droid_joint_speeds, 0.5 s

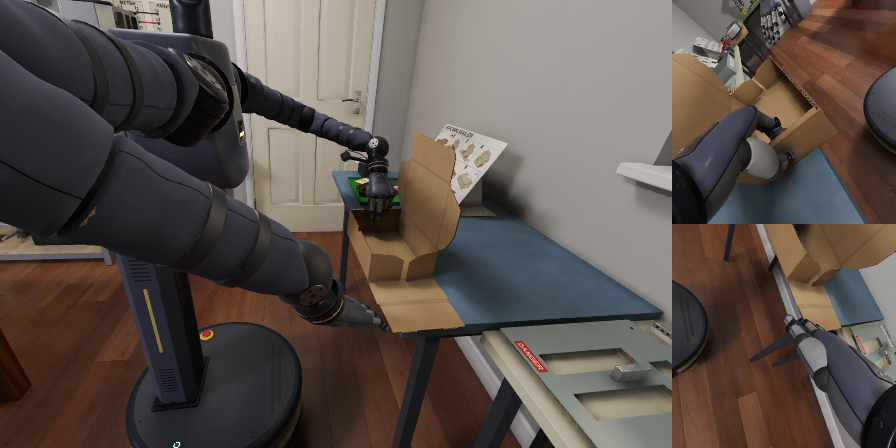R joints 46 106 -90 129 87 -21 -27, 280 -378 775, -7 -7 -99, 73 68 -10, 29, tips 56 104 74, 27 143 97, 4 153 102, -18 145 97, -40 123 85. L joints 64 43 -81 94 104 -55 -57, 483 91 790, 0 -7 -100, 9 99 -7, 3, tips 17 -40 122, 23 -59 124, 7 -57 123, -10 -43 56, -22 -41 51. Torso joints 634. Base. Camera 209 -732 1182, 17 88 -44, 98 -16 6

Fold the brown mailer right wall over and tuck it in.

[-0.05, -0.17, -0.08, -0.14, -0.12, 0.15, 0.08, 0.70, 0.000, 0.000, 0.000, 0.000, 0.000, 0.000, 0.000, 0.000, 0.000, 0.000, 0.000, 0.000, 0.000, 0.000, 0.000, 0.00, 0.00, 0.00, 0.00, 0.00, 0.00, 0.00, 1.00, 0.000, 0.000, 0.000, 0.000, 0.000, 0.000, 0.000, 0.000, 0.000, 0.000, 0.000, 0.000, 0.000, 0.000, 0.000, 0.000, 0.000, 0.000, 0.000]
